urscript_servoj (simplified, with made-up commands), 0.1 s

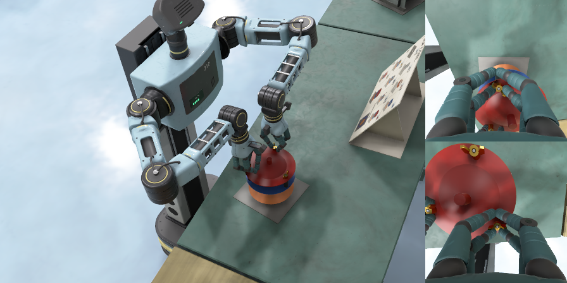R joints 89 46 -88 133 -101 91 -4, 372 -113 970, 21 0 -98, 2 -100 0, 0, tips 19 -7 131, 19 6 131, -19 12 130, -19 -7 128. L joints 97 22 -95 107 -85 88 80, 390 22 967, 1 5 -100, 100 -9 0, 0, tips 18 6 130, 19 -7 131, -19 -8 130, -19 19 132. Torso joints 691. Base. Camera 1009 -954 2292, -46 49 -74, 81 57 -13
right: servoj([1.5558, 0.8085, -1.5312, 2.3261, -1.7689, 1.5860, -0.0742])
right: rq_move(255)
right: set_thumb([0.019, -0.007, 0.131])
right: set_index([0.019, 0.006, 0.131])
right: set_middle([-0.019, 0.012, 0.130])
right: set_ring([-0.019, -0.007, 0.128])
left: servoj([1.6971, 0.3770, -1.6662, 1.8757, -1.4856, 1.5410, 1.4006])
left: rq_move(255)
left: set_thumb([0.018, 0.006, 0.130])
left: set_index([0.019, -0.007, 0.131])
left: set_middle([-0.019, -0.008, 0.130])
left: set_ring([-0.019, 0.019, 0.132])
set_torso([0.691])
set_base([0.000, 0.000, 0.0000])

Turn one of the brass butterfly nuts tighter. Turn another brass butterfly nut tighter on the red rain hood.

right: servoj([1.5562, 0.8179, -1.5310, 2.3359, -1.7779, 1.5691, -0.1505])
right: set_thumb([0.019, -0.004, 0.129])
right: set_index([0.019, 0.001, 0.129])
right: set_middle([-0.019, 0.010, 0.129])
right: set_ring([-0.019, -0.009, 0.129])
left: servoj([1.6967, 0.3773, -1.6667, 1.8758, -1.4862, 1.5406, 1.3975])
left: set_thumb([0.018, 0.005, 0.129])
left: set_index([0.019, -0.003, 0.129])
left: set_middle([-0.019, -0.005, 0.129])
left: set_ring([-0.019, 0.010, 0.129])
set_base([0.000, 0.000, -0.0002])
